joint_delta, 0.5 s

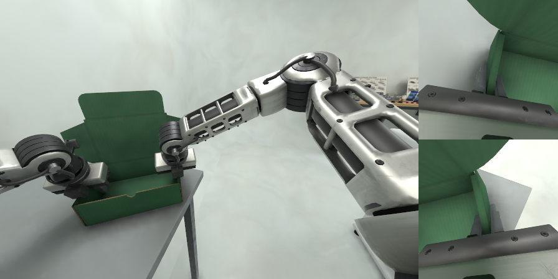R joints 119 22 -125 103 -97 61 -90, 516 -100 32, 46 -7 -89, -15 -99 0, 10. L joints 89 38 -87 99 -113 76 -125, 547 133 30, 45 -6 -89, -15 -99 0, 9. Torso joints 304. Base. Head -25 27. Camera 123 -39 358, 81 -38 -45, -42 -91 0

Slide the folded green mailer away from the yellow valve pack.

R471452531439521481411498 L501573500573486536582491
